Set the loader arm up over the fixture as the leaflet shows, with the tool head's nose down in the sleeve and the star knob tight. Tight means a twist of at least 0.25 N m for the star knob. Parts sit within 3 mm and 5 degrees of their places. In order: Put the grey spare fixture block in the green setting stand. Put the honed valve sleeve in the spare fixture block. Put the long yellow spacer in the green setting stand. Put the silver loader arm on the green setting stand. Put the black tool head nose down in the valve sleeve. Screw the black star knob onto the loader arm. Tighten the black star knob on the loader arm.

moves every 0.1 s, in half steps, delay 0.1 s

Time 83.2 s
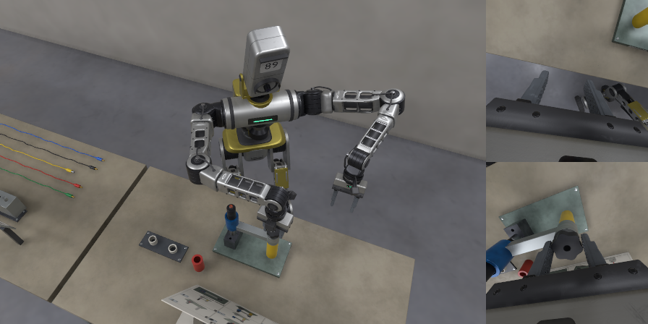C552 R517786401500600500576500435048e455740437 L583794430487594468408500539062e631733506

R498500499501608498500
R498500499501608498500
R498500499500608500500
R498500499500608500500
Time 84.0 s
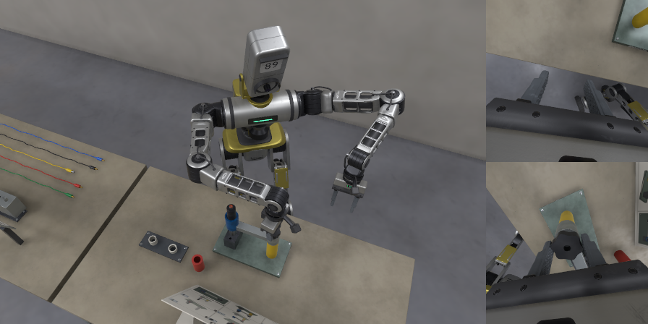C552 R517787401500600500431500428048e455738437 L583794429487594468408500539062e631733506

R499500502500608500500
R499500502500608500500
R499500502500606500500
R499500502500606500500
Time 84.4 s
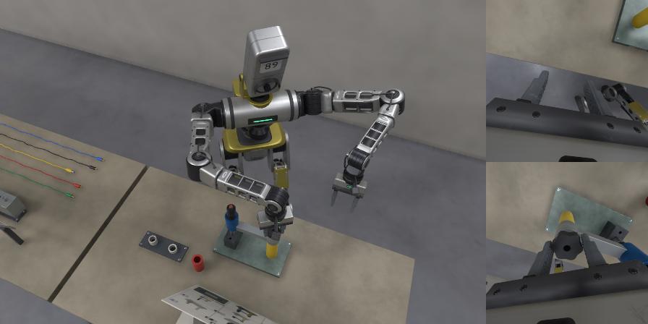C552 R517787401500600500400500501048e455736437 L583794429487594468408500539062e631733506

R499500502500608500500
R499500502500608500500
R499500502498608499500
R500500500498608499500
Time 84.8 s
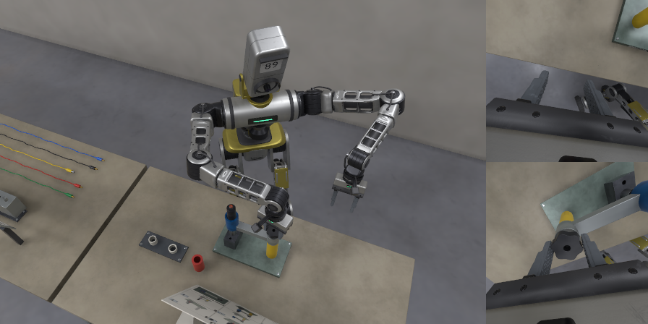C552 R517787401500600500440500580048e455735438 L583794429487594468408500539062e631733506

R500500500499608497500
R500500500499608497500
R500500500498600499500e501486503
R500500500498562499500
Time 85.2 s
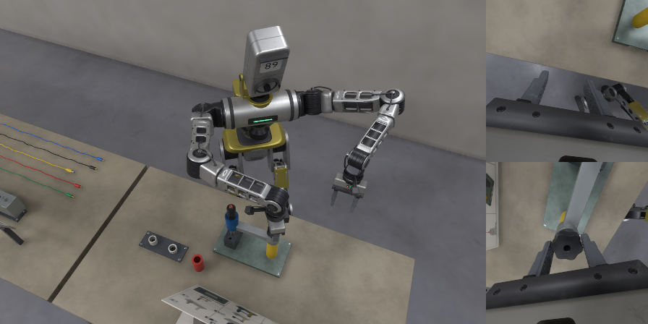C552 R517787401500600500506500600048e455733438 L583794429487594468408500539062e631733506

R500500500498522499500
hold
hold
R500500500498496499514
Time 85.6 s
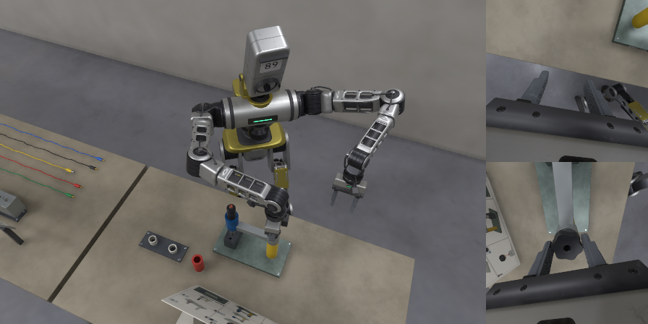C552 R517787401500600500524500597048e455733438 L583794429487594468408500539062e631733506

R500500500498486499500
R500500500498450499500
R501500498500412500500
R501500498499394502500
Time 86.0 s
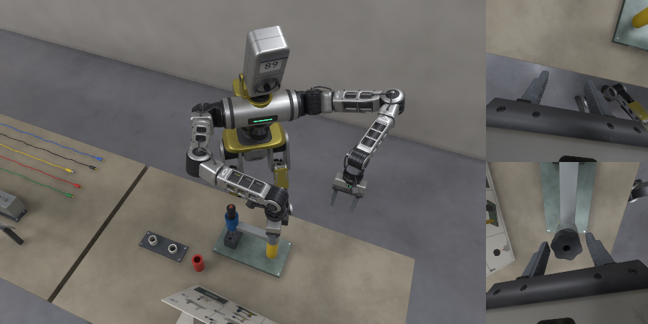C552 R517787401501600500498500600062e455734438 L583794430487594468408500539062e631733506

R500500500499392502500
R499500502500392500500
R500500500500392500500
R500500500500390500500
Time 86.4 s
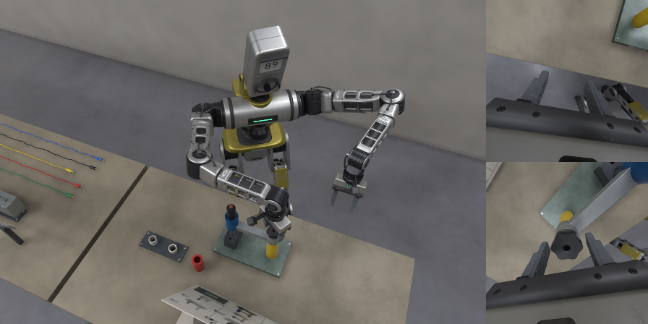C552 R517787401500600500419500559062e455736438 L583794429487594468408500539062e631733506

R500500500500390500500
R500502500500392500500
R500502500500392500500
R500500500500390500500
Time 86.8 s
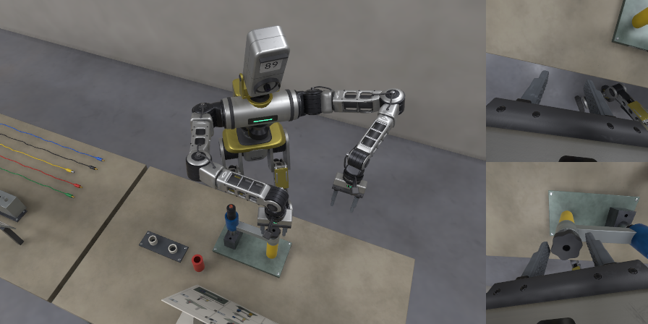C552 R517787401500600500400500490062e455738437 L583794429487594468408500539062e631733506

R500498500500390500500
R500500500498392499500
R500500500498392499500
R500500500500390500500
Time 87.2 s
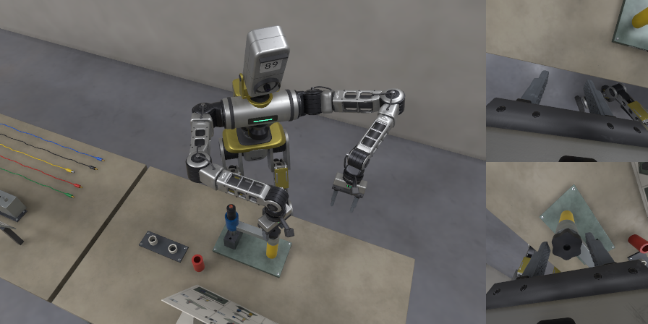C552 R517787401500600500440500420062e454739437 L583794429487594468408500539062e631733506

R502500501499390502500
R500500500499390502500
R500500500500392500500
R501500498500392500500
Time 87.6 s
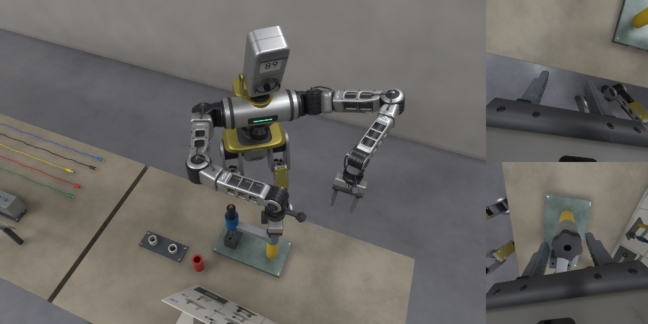C552 R517787401500600500518500402062e455740437 L583794430487594468408500539062e631733506

R500500500500390500500
R500500500500390500500
R500500500500392500500
R500500500499392502500
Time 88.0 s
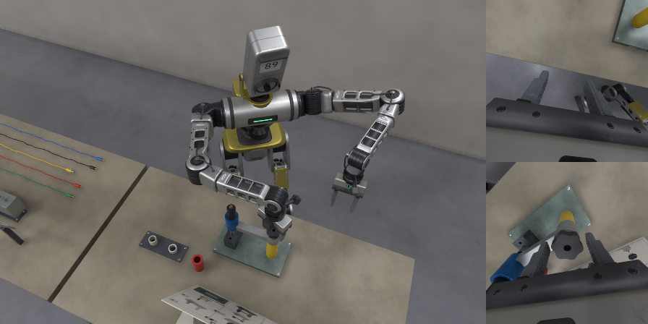C552 R517787401501600500585499447062e455741437 L583794430487594468408500539062e631733506

R500500500499394502500
R500500500500410500500
R500500500500434500460
R500500500500462500460
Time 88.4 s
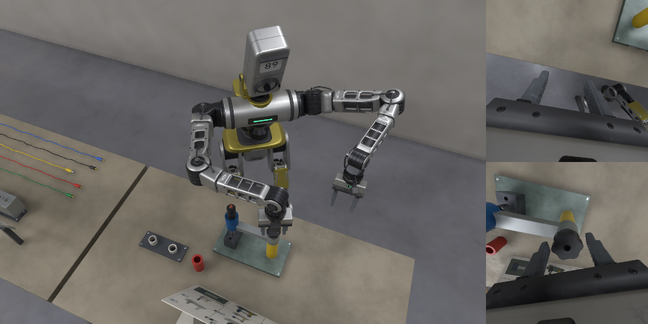C552 R517787401501600500599499516062e455742436 L583794429487594468408500539062e631733506

R500500500500490500460
R500500500500540500490
R500500500500584500490
R500500500500604500490e499490502
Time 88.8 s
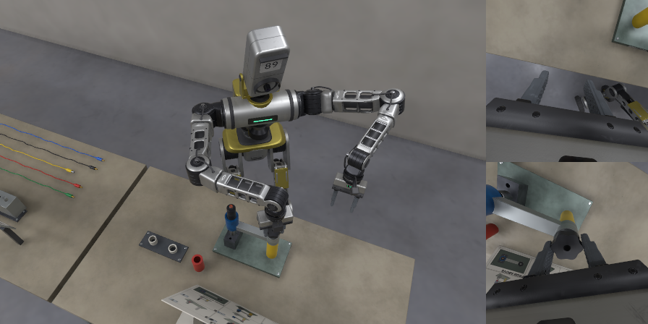C552 R517787401500600500600500505047e455742436 L583794429487594468408500539062e631733506

R500500500500606500500
R500502500500606500500
R500500500501606498500
R500500500501608498500
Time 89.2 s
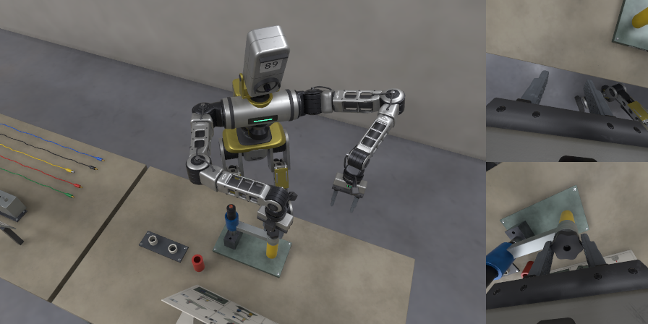C552 R517787401500600500573500432047e455740437 L583794429487594468408500539062e631733506

R500500500501608498500
R500502500501606498500
R500502500501606498500
R500502500501606498500
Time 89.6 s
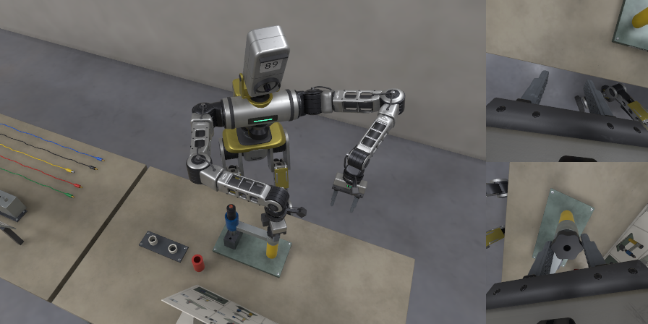C552 R517787401499600500491500400047e455739437 L583794430487594468408500539062e631733506

R500502500499606497500
R500502500499606497500
R500502500499608497500e495490502
R500502500499608497500
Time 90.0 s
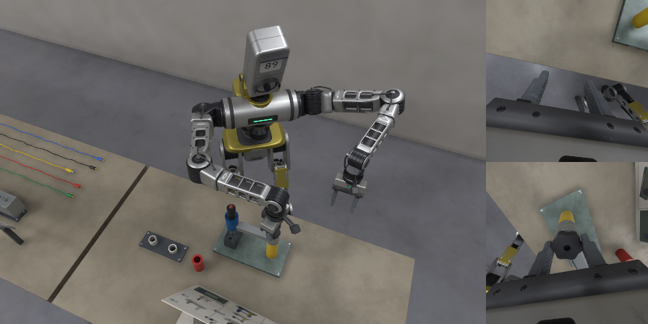C552 R517787401500600500422500437047e455738437 L583794429487594468408500539062e631733506

R500502500498606499500
R500502500498606499500
R500502500498606499500
R500502500498606499500
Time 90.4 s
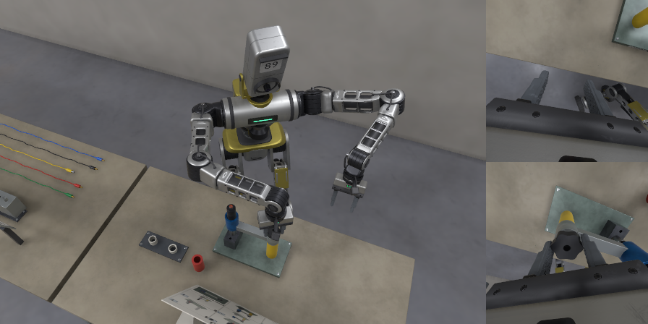C552 R517787401500600501400500503047e455737437 L583794429487594468408500539062e631733506

R500502500498606499500
R500502500498606499500
R500502500498606499500
R500502500498608499500
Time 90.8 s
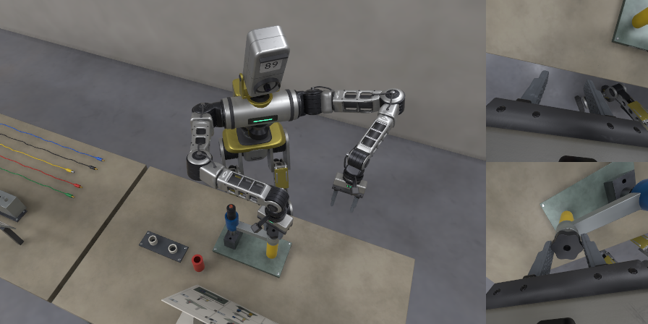C552 R517787401500600501432500574047e455735438 L583794429487594468408500539062e631733506

R500502500498608499500
R500502500498606499500e498486504
R500502500498598499500
R500500500498562499500
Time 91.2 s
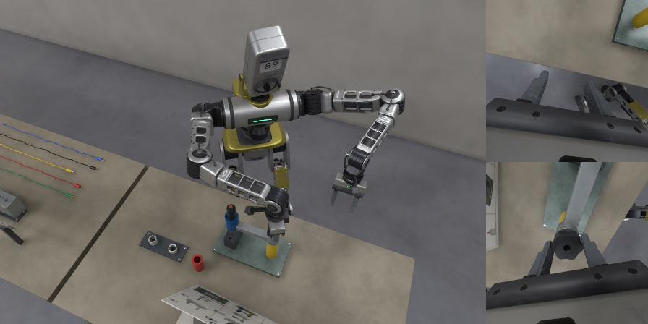C552 R517787401500600501506499600047e455733438 L583794430487594468408500539062e631733506

hold
R500500500498504499500
hold
hold
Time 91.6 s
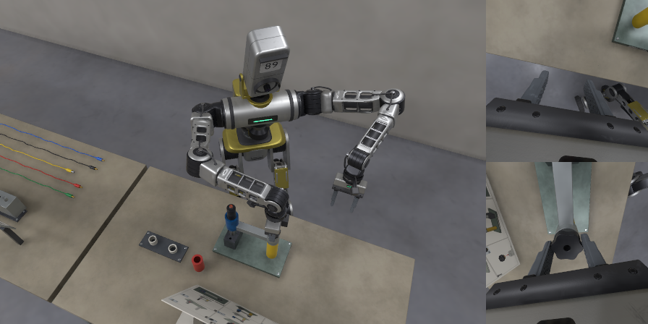C552 R517787401500600501524499597047e455733438 L583794429487594468408500539062e631733506

R500500500498496499514
R500500500498486499500
R500500500498450499500
R500500500500412500500
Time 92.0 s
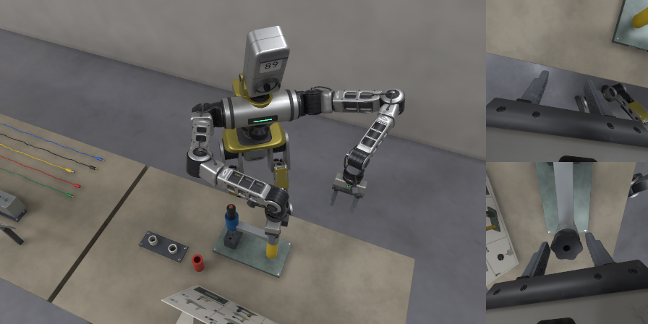C552 R517787401500600500507500600061e455733438 L583794430487594468408500539062e631733506

R500500500499394502500
R501500498498392499500
R501500498500392500500
R500500500500390500500
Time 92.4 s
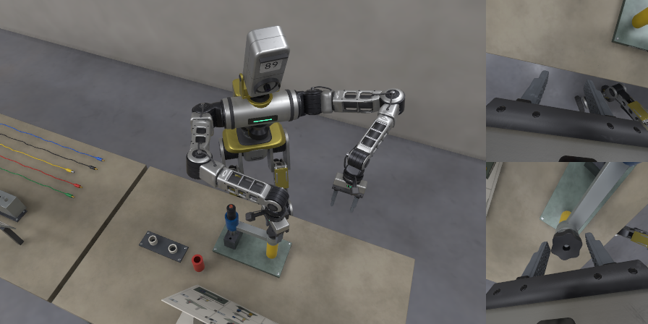C552 R517787401500600500433500574061e455735438 L583794430487594468408500539062e631733506

R500500500500390500500
R498500499500392500500
R500502500500392500500
R500500500498390499500
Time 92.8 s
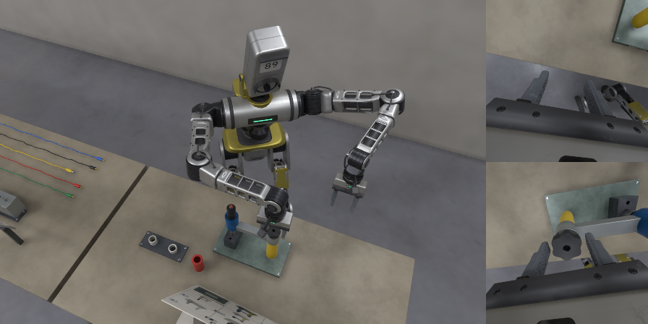C552 R517787401500600501401500511061e455737437 L583794429487594468408500539062e631733506

R500500500497390501500
R500500500499392502500
R502500501500390500500
R500500500500390500500
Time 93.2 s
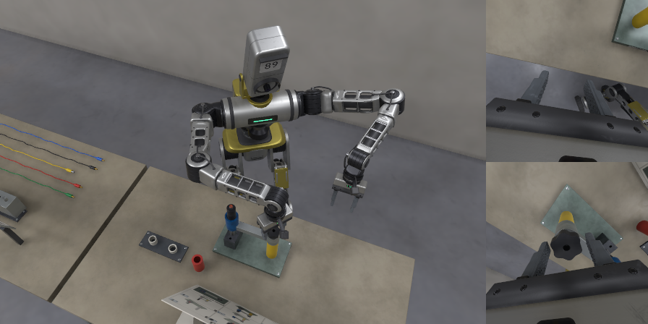C552 R517787401500600500425500434061e455739437 L583794429487594468408500539062e631733506

R500500500500392500500
R500500500500392500500
R500500500500390500500
R500500500499390502500
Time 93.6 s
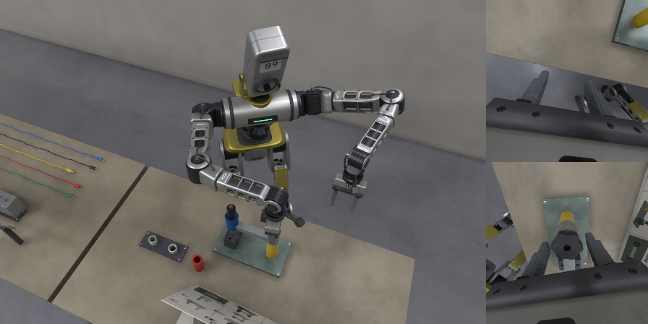C552 R517787401500600500508500400061e455740437 L583794429487594468408500539062e631733506

R500500500500392500500
R500500500500392500500
R498500499500392500500
R500500500500390500500
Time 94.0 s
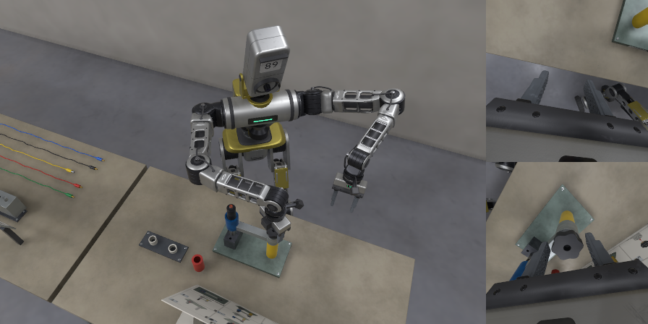C552 R517787401500600500571500430061e455741437 L583794429487594468408500539062e631733506

R500500500499390502500
R500500500499394502500
R502500501500412500500
R500500500500434500460
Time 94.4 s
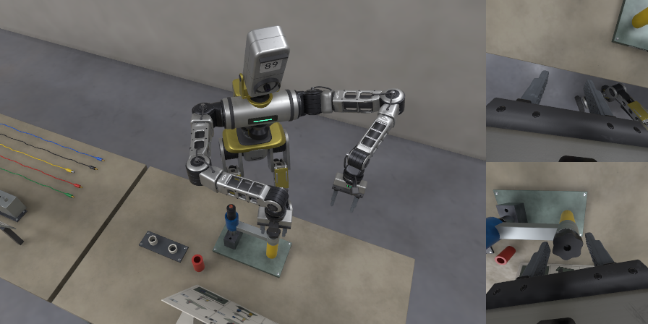C552 R517787401500600500600500503061e455742436 L583794430487594468408500539062e631733506

R500500500500460500460
R500500500500490500460
R500502500500540500490
R500502500500586500490
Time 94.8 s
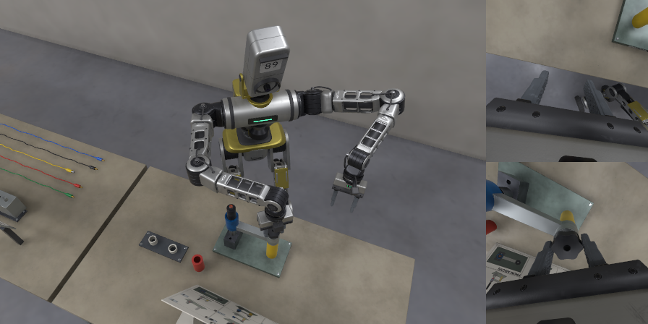C552 R517787401500600500598500522048e455742436 L583794429487594468408500539062e631733506

R500502500500606500490e499490502
R500502500500608500500
R500502500500608500500
R500502500501608498500
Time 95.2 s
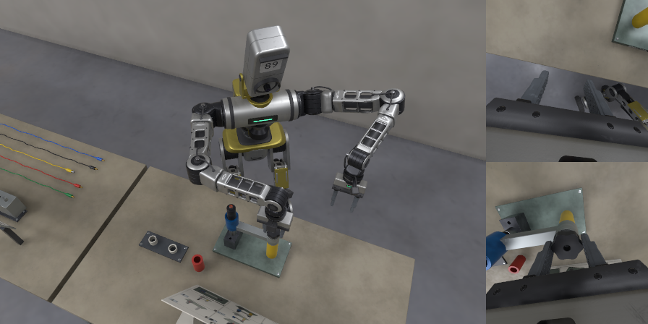C552 R517787401500600500585500447048e455740437 L583794430487594468408500539062e631733506

R500502500501608498500
R500502500501608498500
R500502500501608498500
R500502500500608500500
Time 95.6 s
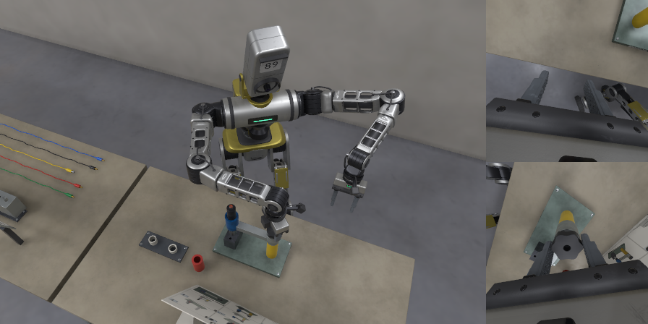C552 R517787401500600500519500402048e455740437 L583794430487594468408500539062e631733506

R500502500500608500500
R500502500500608500500
R500502500500608500500
R500502500501608498500
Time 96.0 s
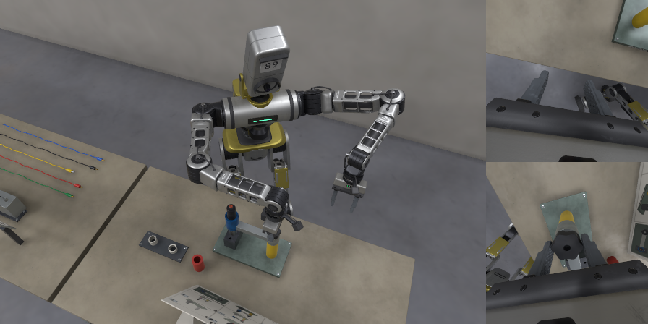C552 R517787401500600500442500419048e455739437 L583794430487594468408500539062e631733506

R500502500501608498500
R500502500501608498500e496488503
R500502500499608497500
R500502500499608497500
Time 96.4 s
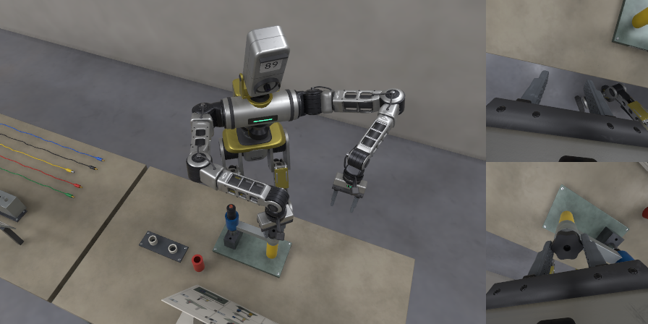C552 R517787401500600500401500486048e455737437 L583794430487594468408500539062e631733506

R500502500501608498500
R500502500499608497500
R500502500499608497500
R500502500499608497500
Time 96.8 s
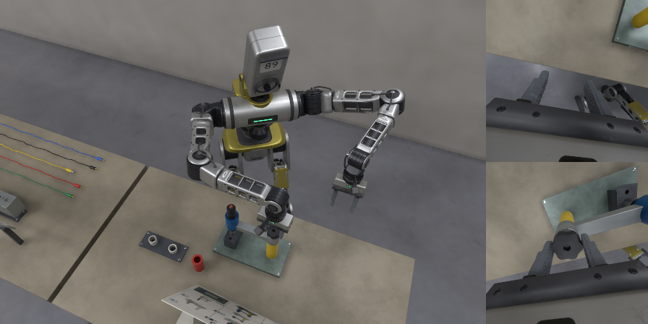C552 R517787401500600500422500563048e455735438 L583794429487594468408500539062e631733506

R500502500498608499500
R500502500498608499500
R500502500498608499500
R500502500498602499500
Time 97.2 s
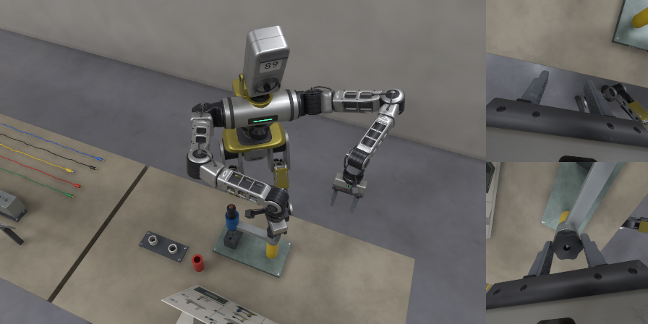C552 R517787401500600501501499600048e455734438 L583794429487594468408500539062e631733506

R500502500498566499500
hold
R498500499500512500500
hold
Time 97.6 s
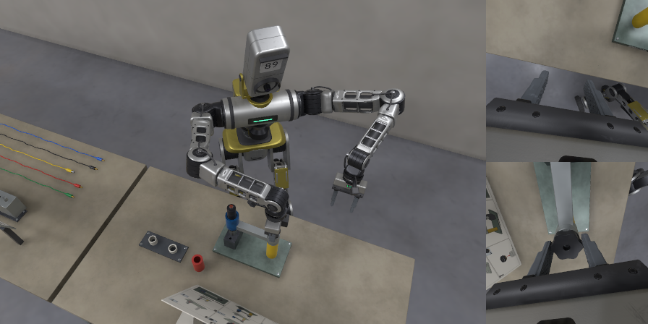C552 R517787401500600500526500596048e455733438 L583794429487594468408500539062e631733506

R497500501500508500516
hold
R500500500
hold
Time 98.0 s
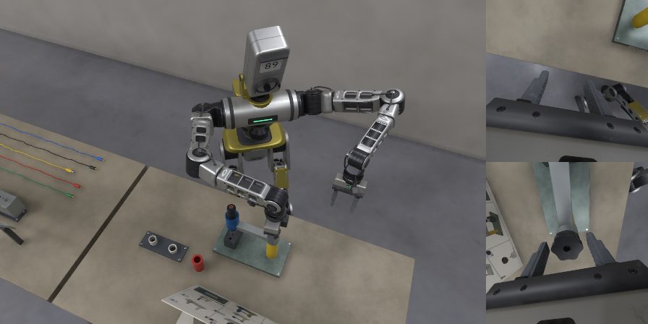C552 R517787401500600500529500596064e455733438 L583794430487594468408500539062e631733506

R502496501
R500474500
R498450504500500500521
R490438520500502500500
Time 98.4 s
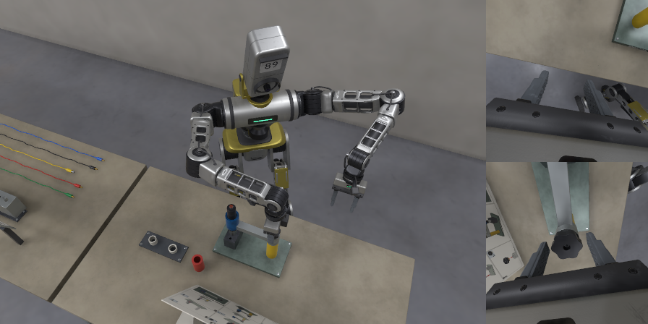C552 R517784401501600500530500595067e455731439 L583794429487594468408500539062e631733506

R479436539500504500528e471438522
R472434551499504502500e469400545
R470436556501504503500e473390558
R473448549502504501500e478416554
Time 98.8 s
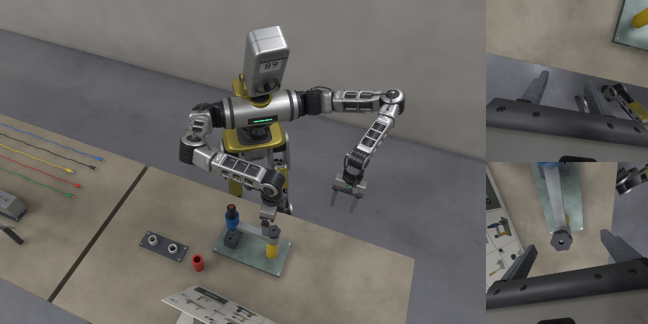C552 R512769410500600499532501595110e449712447 L583794429487594468408500539062e631733506

R478464536e482446540
R488482519
R497494505
hold
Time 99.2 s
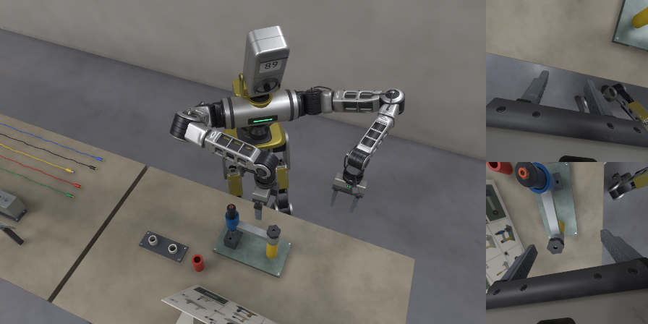C552 R508763416500600500534500594110e446705453 L583794429487594468408500539062e631733506

R500500500
hold
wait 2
R500500500500502500500
hold
